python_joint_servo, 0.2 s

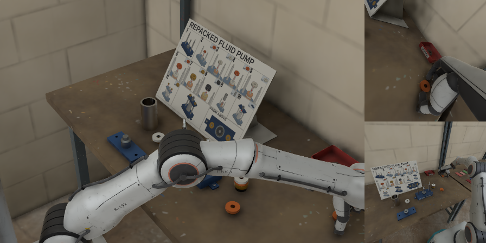R joints 29 44 65 20 74 -105, 744 -226 -2, 2 2 -100, 77 63 2, 29, tips 24 32 155, 23 101 156, 9 62 106, -14 57 94, -30 55 84. Torso joints 369. Base. Camera -153 -884 1104, 41 68 -60, 86 -52 0
arm.servo_j([0.511, 0.763, 1.126, 0.352, 1.285, -1.841])
arm.gripper.move(0.029)
arm.move_thumb(0.024, 0.032, 0.155)
arm.move_index(0.023, 0.101, 0.156)
arm.move_middle(0.009, 0.062, 0.106)
arm.move_ring(-0.014, 0.057, 0.094)
arm.move_little(-0.030, 0.055, 0.084)
torso.move(0.369)
base.move(0.000, 0.000, 0.000)

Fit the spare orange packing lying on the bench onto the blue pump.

arm.gripper.move(0.019)
arm.move_thumb(0.024, 0.040, 0.155)
arm.move_index(0.023, 0.096, 0.156)
arm.move_ring(-0.014, 0.057, 0.093)
